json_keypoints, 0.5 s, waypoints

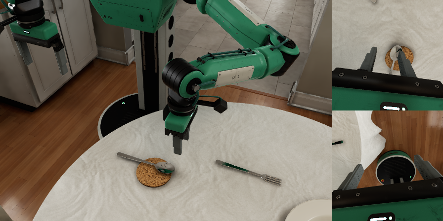R 596 12 246, 0 0 -100, 0 -100 0, 110. L 589 411 97, 0 3 -100, 100 1 0, 46. Camera 1088 576 673, -69 -29 -66, -39 92 0
{"right": {"points": [596.2, 12.0, 365.7, 595.9, 76.8, 245.5, 595.9, -53.2, 245.8]}, "left": {"points": [588.2, 406.9, 216.7, 621.6, 410.9, 96.9, 555.5, 410.4, 96.7]}}

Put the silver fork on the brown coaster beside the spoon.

{"right": {"points": [596.2, 11.6, 365.4, 596.1, 76.4, 245.3, 596.1, -53.6, 245.5]}, "left": {"points": [535.8, 546.6, 224.3, 569.7, 547.1, 104.6, 503.6, 547.1, 104.1]}}
